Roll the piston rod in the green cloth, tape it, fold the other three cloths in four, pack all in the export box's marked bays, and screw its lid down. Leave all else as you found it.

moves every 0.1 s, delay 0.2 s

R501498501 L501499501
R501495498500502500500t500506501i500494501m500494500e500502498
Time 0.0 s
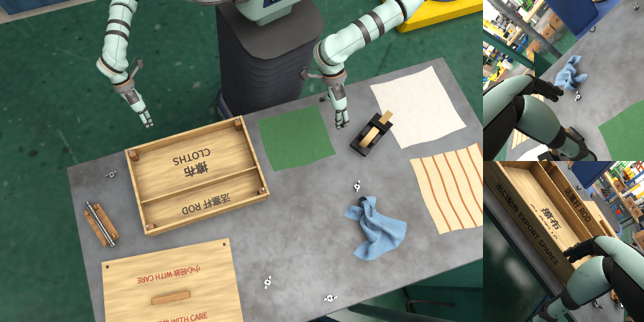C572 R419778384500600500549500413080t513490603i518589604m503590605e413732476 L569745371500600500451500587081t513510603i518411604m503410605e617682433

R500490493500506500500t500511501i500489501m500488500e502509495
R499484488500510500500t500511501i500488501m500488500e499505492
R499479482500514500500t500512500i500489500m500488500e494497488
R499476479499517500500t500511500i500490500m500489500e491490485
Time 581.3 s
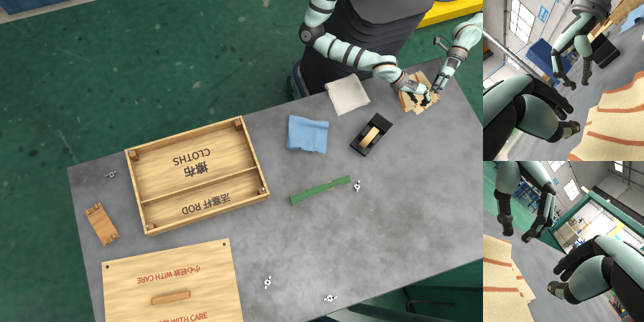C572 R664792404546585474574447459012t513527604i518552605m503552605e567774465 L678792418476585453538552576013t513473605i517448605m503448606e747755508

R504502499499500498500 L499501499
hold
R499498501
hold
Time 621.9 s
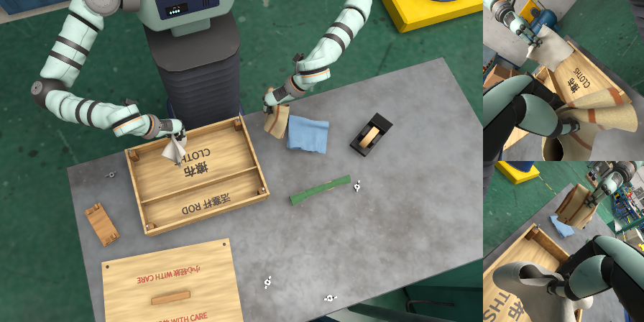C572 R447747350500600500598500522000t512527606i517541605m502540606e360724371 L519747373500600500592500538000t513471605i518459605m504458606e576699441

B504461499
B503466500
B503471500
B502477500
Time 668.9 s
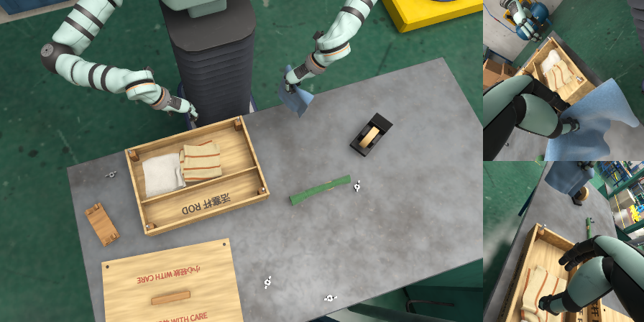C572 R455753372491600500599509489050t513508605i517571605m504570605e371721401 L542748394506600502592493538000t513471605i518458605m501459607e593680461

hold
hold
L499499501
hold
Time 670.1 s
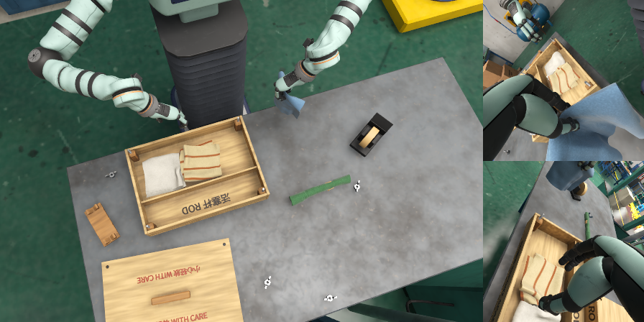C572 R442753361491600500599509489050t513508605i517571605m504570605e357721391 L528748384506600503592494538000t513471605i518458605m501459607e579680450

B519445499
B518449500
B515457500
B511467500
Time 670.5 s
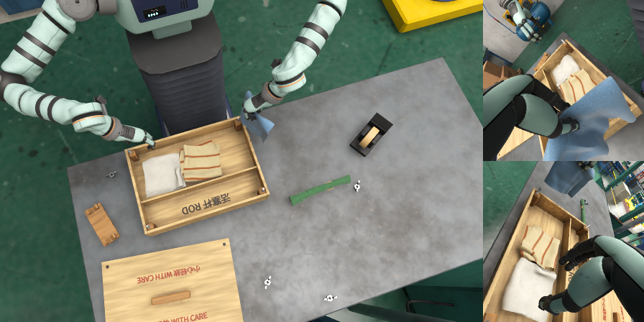C572 R420753345492600501599508489050t513508605i517571605m504570605e336721375 L506748367507600503592493538000t513471605i518458605m501459607e559681435

B507480500
B503492500
hold
hold
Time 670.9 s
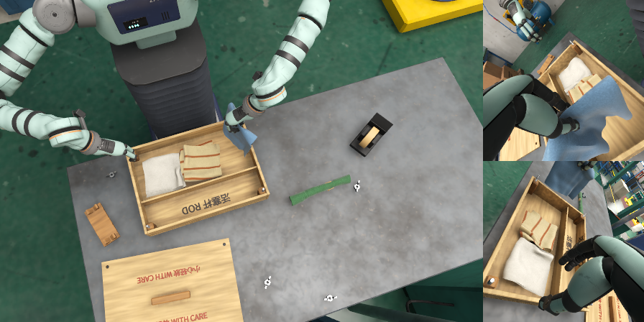C572 R412754338492600501599508489050t513508605i517571605m504570605e328721368 L498748361507600503592493538000t513471605i518458605m501459607e551681429

hold
hold
hold
hold
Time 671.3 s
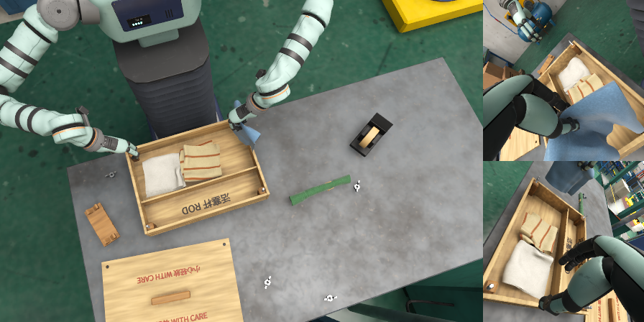C572 R413753339491600500599509489050t513508605i517571605m504570605e328721369 L500748362506600502592493538000t513471605i518458605m501459607e551681429

hold
hold
hold
hold
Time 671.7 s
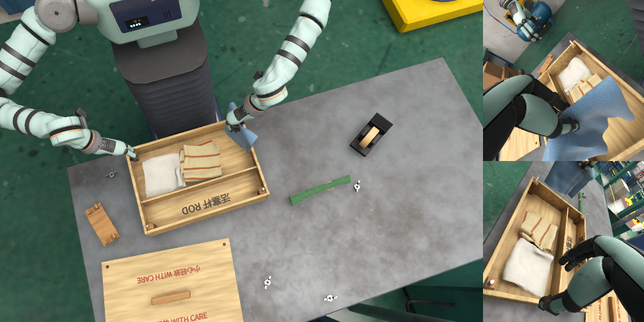C572 R413753339491600500599509489050t513508605i517571605m504570605e328721369 L499748362506600503592493538000t513471605i518458605m501459607e551680429

hold
hold
L498502500501501497500
L498506499502502493500
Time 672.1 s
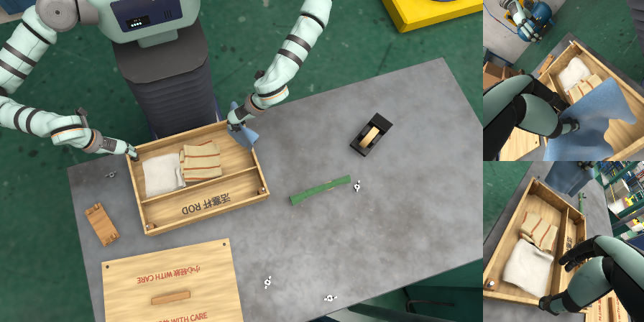C572 R413753339491600501599509489050t513508605i517571605m504570605e328721369 L499748362506600503592493538000t513471605i518458605m501459607e551681429

L497510499504502489500
L496513498505502486500
L495515497505503485500
L495515497505503485500
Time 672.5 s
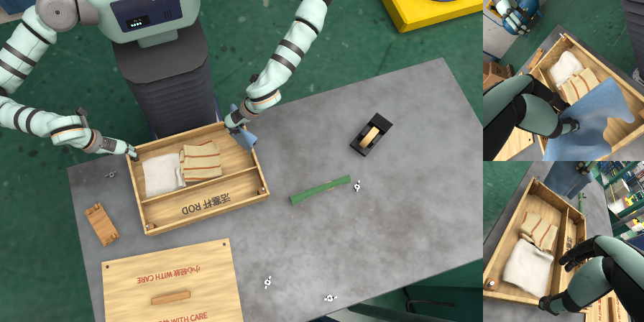C572 R413753339491600500599509489050t513508605i517571605m504570605e328721369 L499753361521597508591477534000t513471605i518458605m501459607e546679421

L497516498505502485500
L498518500505502485500
L500520501505501484500e473498476
L501520501504500485500
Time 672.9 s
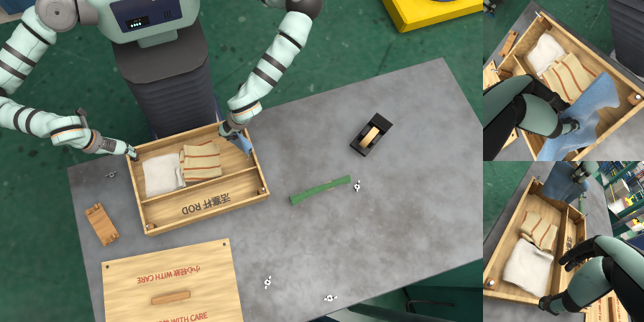C572 R413753339491600500599509489050t513508605i517571605m504570605e328721369 L498761360543589515585455528000t513471605i518458605m501459607e536678411

L501516501503500489500
L501509501501500493500
L501503502
L500500502500501499500
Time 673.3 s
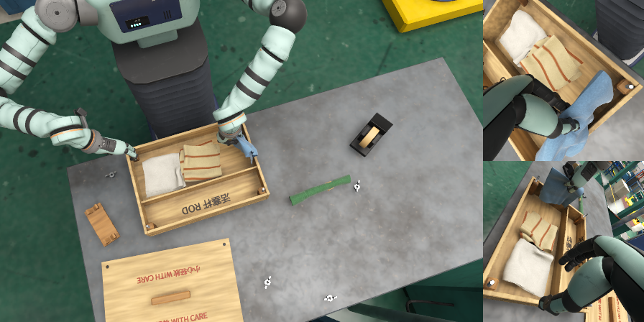C572 R413753339491600501599509489050t513508605i517571605m504570605e328721369 L499768360558579519575439525000t513471605i518458605m501459607e528678403

hold
L500499501500500500500
hold
L501498501
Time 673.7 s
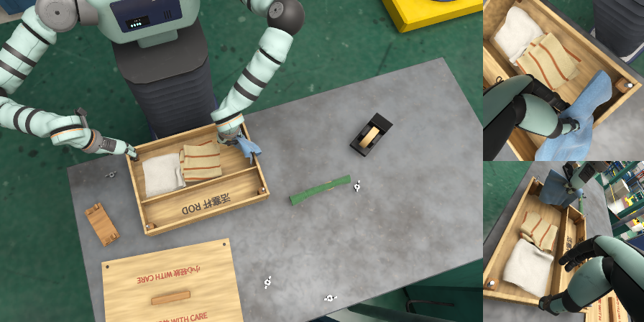C572 R413753339491600500599509489050t513508605i517571605m504570605e328721369 L499769360559579519575438524000t513471605i518458605m501459607e527678403

hold
hold
hold
hold
hold
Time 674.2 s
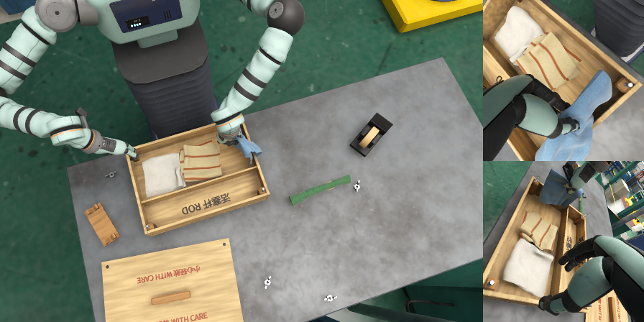C572 R413753339491600501599509489050t513508605i517571605m504570605e328721369 L499768360558579519575438525000t513471605i518458605m501459607e527678403

hold
L498496501
L495493501500500501500
L492491501
L490489500499500502500
L488489500
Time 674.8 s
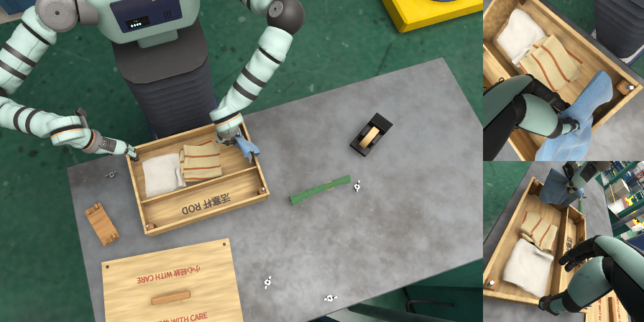C572 R413753339491600501599509489050t513508605i517571605m504570605e328721369 L496766359558580519576439525000t513471605i518458605m501459607e527677403

L489491501499500502500
L493501501500500501500
L499511501
L503514502500500498500
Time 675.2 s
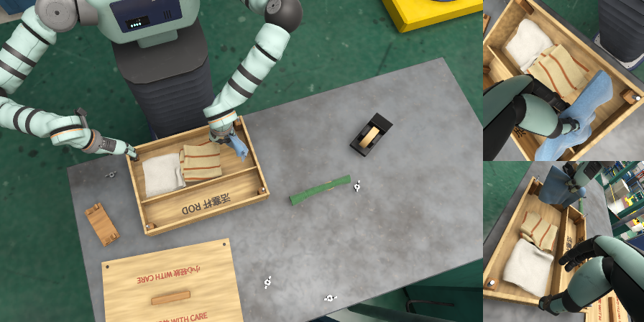C572 R413753339491600500599509489050t513508605i517571605m504570605e328721369 L492764359556581518577441525000t513471605i518458605m501459607e525676402

L505513503500500498500
L505510503501500498500
L503506503
hold
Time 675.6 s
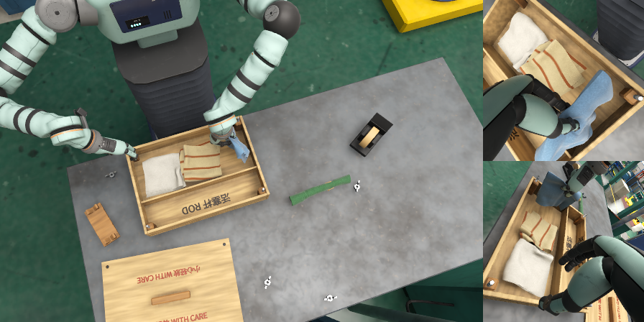C572 R413753339491600501599509489050t513508605i517571605m504570605e328721369 L494771359558579519575439524000t513471605i518458605m501459607e525680401

L501499502
hold
hold
hold
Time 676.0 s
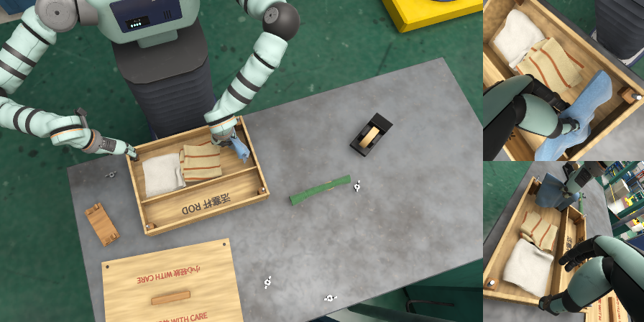C572 R413753339491600501599509489050t513508605i517571605m504570605e328721369 L494771360558579519575439524000t513471605i518458605m501459607e525680401

hold
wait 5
L503500502
L507502503
L511503504
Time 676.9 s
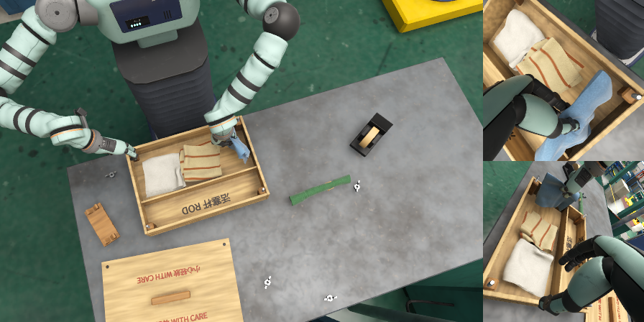C572 R413753339491600501599509489050t513508605i517571605m504570605e328721369 L494771360558579519575439524000t513471605i518458605m501459607e525680401

L512505504e504502502
L506509503
L499511501500500499500
L493510499
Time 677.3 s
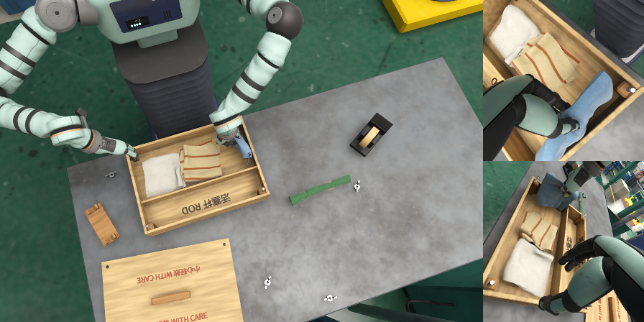C572 R413753339491600501599509489050t513508605i517571605m504570605e328721369 L498774361558579519575439524000t513471605i518459605m501459607e527681402

L489508497500500499500
L487507497500500499500
L487507497
L488507497500500499500
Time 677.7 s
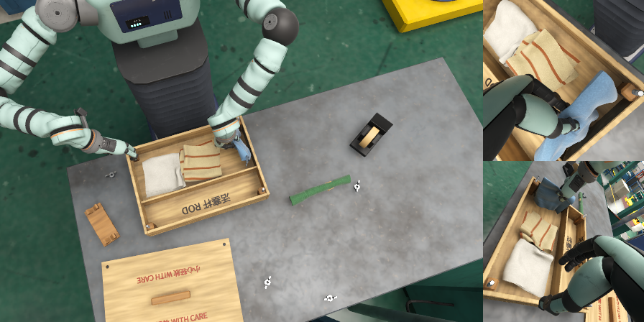C572 R413753339491600500599509489050t513508605i517571605m504570605e328721369 L495778359559578520574437524000t513471605i518459605m501459607e523685398

L488507497
L488507497
L489507497
L491505499500500499500
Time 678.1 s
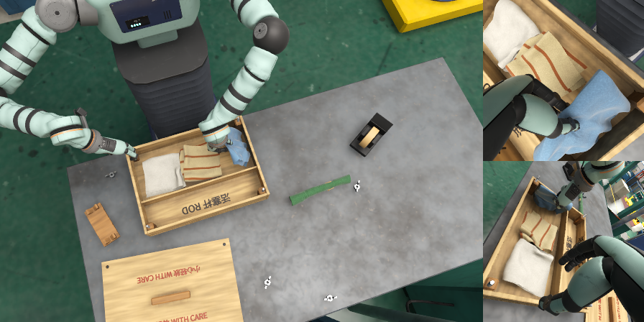C572 R413753339491600500599509489050t513508605i517571605m504570605e328721369 L489782357560577520573436524000t513471605i518459605m501459607e517688395

L494502500
L498500500
hold
hold
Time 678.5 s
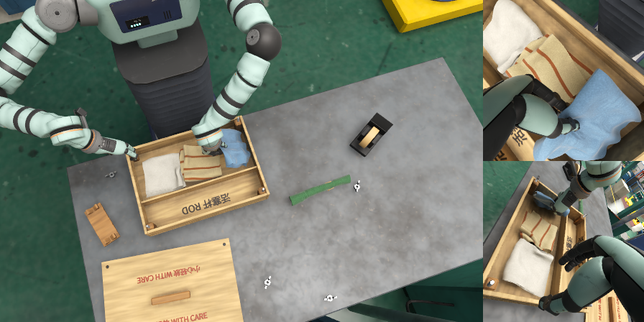C572 R413753339491600501599509489050t513508605i517571605m504570605e328721369 L485784356561576521573435524000t513471605i518458605m501459607e514690393

hold
L498500501
L495501500
L492503498
L490504498500500499500
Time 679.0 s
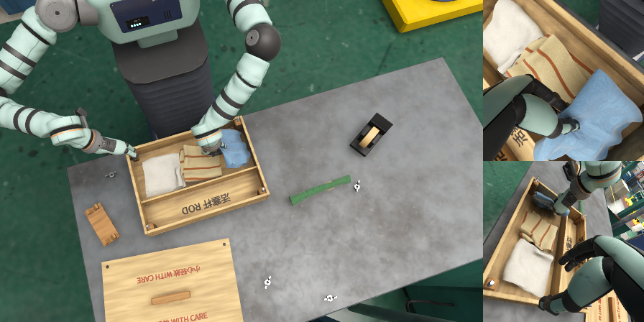C572 R413753339491600501599509489050t513508605i517571605m504570605e328721369 L485785356561576520573436524000t513471605i518458605m501459607e514691393

L489504498
L489504497
L489505497
L489506498500500499500
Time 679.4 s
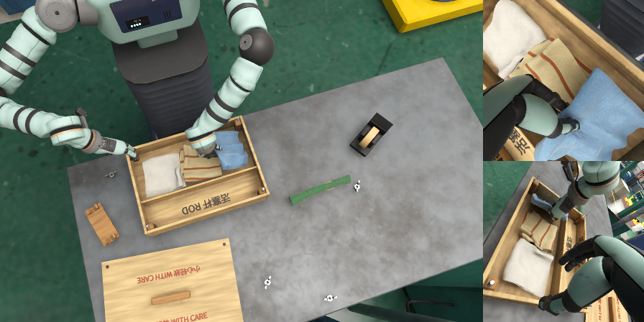C572 R413753339491600501599509489050t513508605i517571605m504570605e328721369 L480787354562576521572435524000t513471605i518458605m501459607e509694391

L490506498
L490506497500500499500
L493504498
L496502500
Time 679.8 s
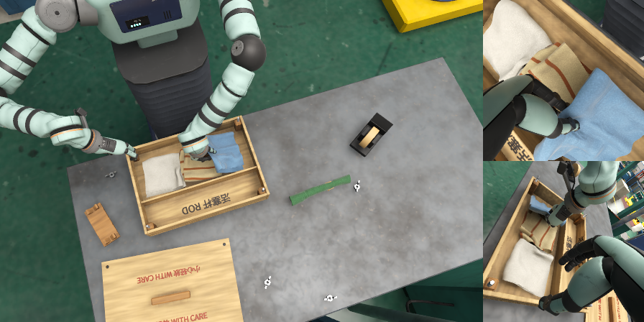C572 R413753339491600500599509489050t513508605i517571605m504570605e328721369 L475790353563575521571434524000t513471605i518458605m501459607e504698389

hold
hold
hold
hold
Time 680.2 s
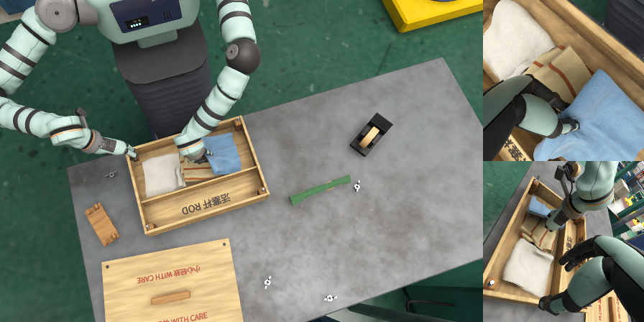C572 R413753339491600501599509489050t513508605i517571605m504570605e328721369 L473792352563575521571433524000t513471605i518458605m501459607e502699389

hold
L500501501500500498500
L499503500501500497500
L497505500501500496500e486507498
L497507500501501495500e482509497
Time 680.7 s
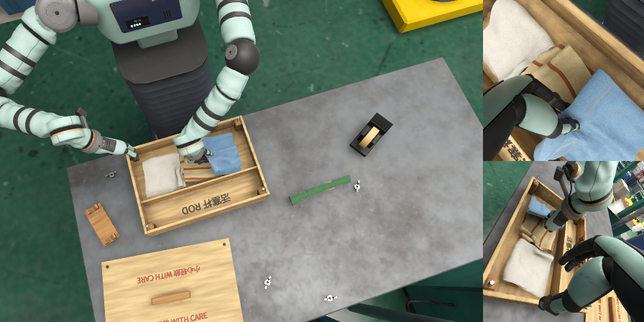C572 R413753339491600501599509489050t513508605i517571605m504570605e328721369 L473792352565573522569432523000t513471605i518458605m501459607e501700388

L498505501501500496500
L499503501501500497500
hold
hold
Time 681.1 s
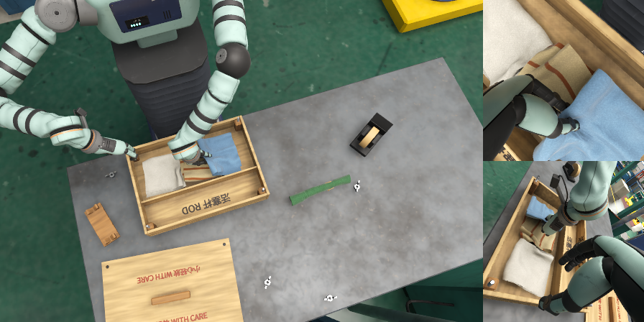C572 R413753339491600501599509489050t513508605i517571605m504570605e328721369 L472795351569568523565427521000t513471605i518458605m501459607e495703388

L500499502
hold
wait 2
L500497501500500501500t501480492i498510495m502506496
L499496501t500494497i499497500m501495499
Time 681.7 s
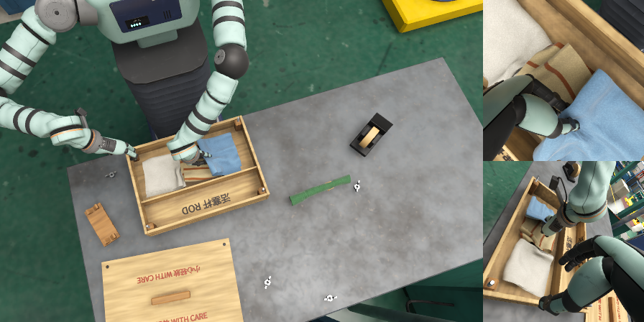C572 R413753339491600501599509489050t513508605i517571605m504570605e328721369 L472795351569568523565427521000t513471605i518458605m501459607e495703387

L499496501499500501500t500511499i500479501m501478501
L499497501499500502500t500518499i500479500m501477499
L499497501t500520500i500482499m501482499
L499496501499500502500t499512500i500489499m501490498
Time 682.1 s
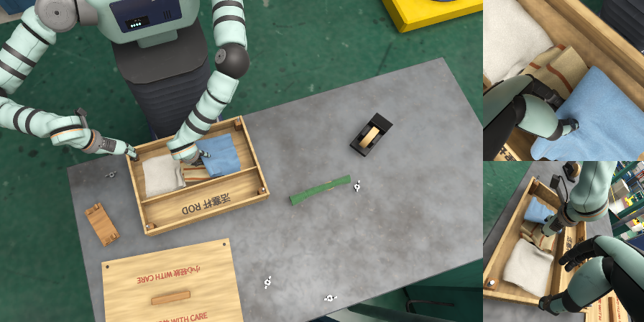C572 R413753339491600501599509489050t513508605i517571605m504570605e328721369 L471795351568570522566428522020t513476604i518444606m502443607e496702388

L499496500
L500496500500500501500t500501500
L500497501500500501500
L499497501499500502500
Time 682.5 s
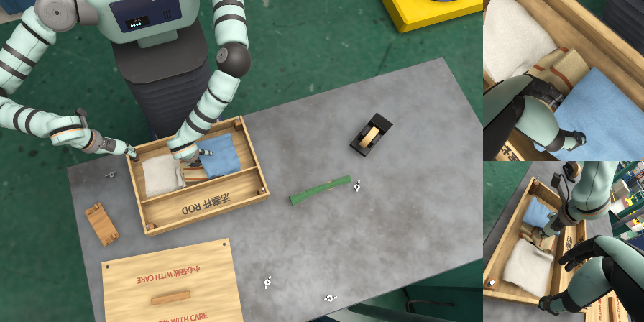C572 R413753339491600501599509489050t513508605i517571605m504570605e328721369 L470794351566571522568430522042t513488604i518434605m503434605e496702388

L499496501
L499496501499500501500
hold
L500498501500500501500
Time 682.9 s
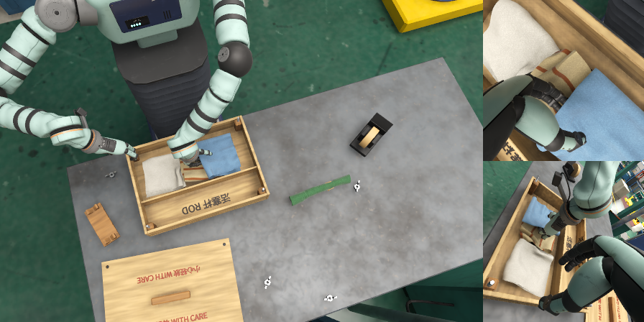C572 R413753339491600501599509489050t513508605i517571605m504570605e328721369 L470793351565573521569431523042t513488604i518433605m503433605e497701388

hold
hold
R501498500 L495495500
R502499497500501500500t500501500 L490490498499499501500
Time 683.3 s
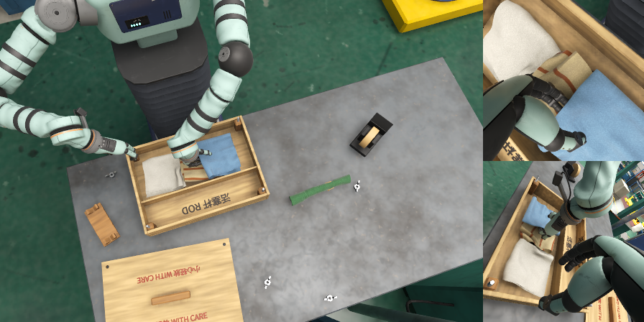C572 R413753339491600501599509489050t513508605i517571605m504570605e328721369 L470793350565573521570432523042t513488604i518433605m503433605e497701388

R506502490500505499500 L491479497498497506500
R510504484500509499500 L497469497496496511500
R514505482499511499500 L504468497495493513500
R516505483499511499500 L509473496495490512500e526481508
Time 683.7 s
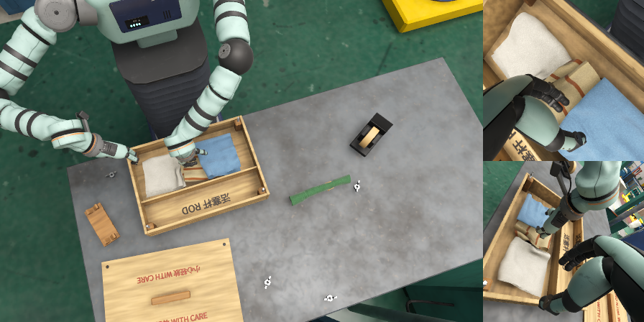C572 R415755334492600502598508482049t513508605i517571605m504570605e331722367 L466785349558579521574439528042t513488604i518433605m503433605e501695389

R517505485499511499500 L513479494495488510500
R517505487499511499500 L514485494495487508500
R517505488499510499500 L514488493495486507500
R518505488499510499500 L515488492495486507500
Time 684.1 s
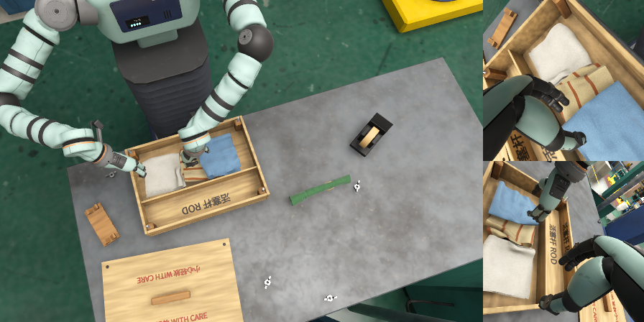C572 R422758327494600502594506466049t513508605i517571605m504570605e338725364 L470776346541589522576454545042t513488604i518433605m503433605e512688392

R518505488499510499500 L516489493495486507500
R518505488499509499500 L516490493495486506500
R518505488499509499500 L515490492495486506500
R518505489499510499500 L515491491494486506500
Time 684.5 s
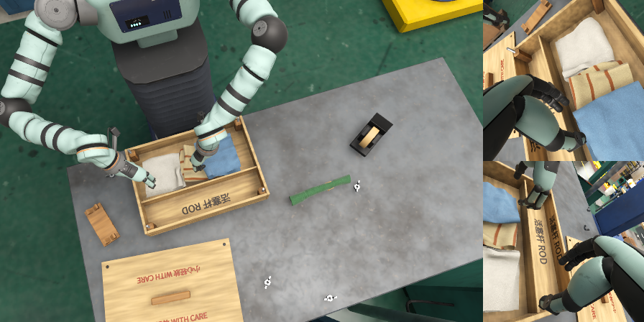C572 R430761321496600503588505452049t513508605i517571605m504570605e345728361 L476772342527594522568465564042t513488604i518433605m503433605e520685396

R517505490499509499500 L514493491494485505500
R517505490498509499500 L512495490495485504500e503493504
R517505490498509499500 L510497488495485503500e497494500
R517505491499509500500 L509498486494485503500e493495497
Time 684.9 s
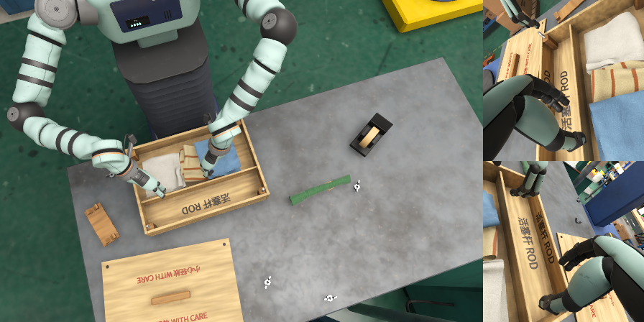C572 R439764315497600502579503439049t513508605i517571605m504570605e354730359 L482769336513597519552477582042t513488604i518433605m503433605e523682399

R517505492499508500500 L508500486494485502500e491496496
R517505492499508499500 L508501486494485502500e489495496
R517504492499508499500 L508501486494485501500e488497495
R516504492499508499500 L508501486495485501500e492502496
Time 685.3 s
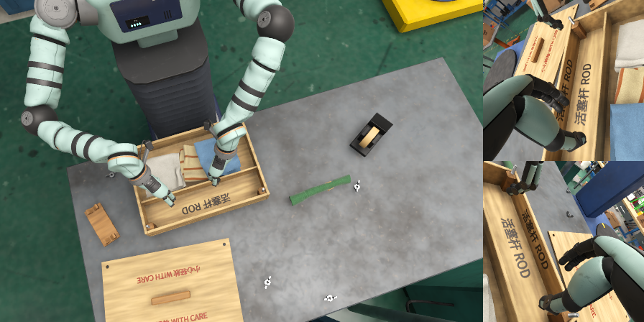C572 R445767311498600502572503430049t513508605i517571605m504570605e362731357 L486770330507599513535485593042t513488604i518433605m503433605e520679398

R516505492499508499500 L508501486495485502500e492504495
R517505492498508500500 L508501486494484502500e494505496
R517505492498508500500 L507501486494484501500e497510496
R516504493499508499500 L507501487494485501500e499514495
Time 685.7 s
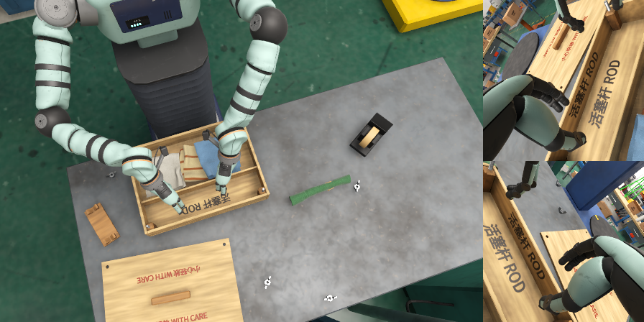C572 R453770307499600501563501422049t513508605i517571605m504570605e372732356 L489771323502600506512493599042t513488604i518433605m503433605e516680396

R512503495499506499500 L505500490495489501500e500511497
R507500498499504500500 L503499494497493501500
R503500500
L500498501
